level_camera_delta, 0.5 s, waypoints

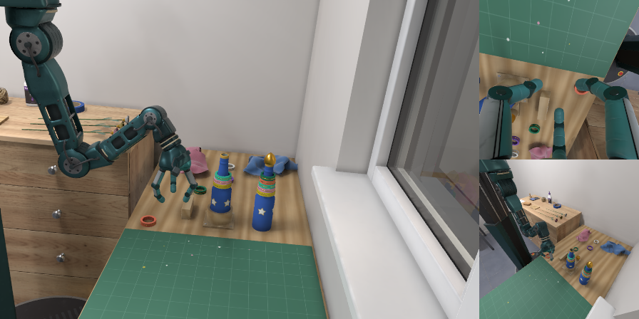R -142 627 1143, 0 100 0, -94 0 34, 62, tips 0 -40 152, 34 20 152, -34 20 152. Base. Camera 759, 4 40 92, 100 -9 0

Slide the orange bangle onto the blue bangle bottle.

R415584540500483501501t500500500i500500500m500500500 B500500500
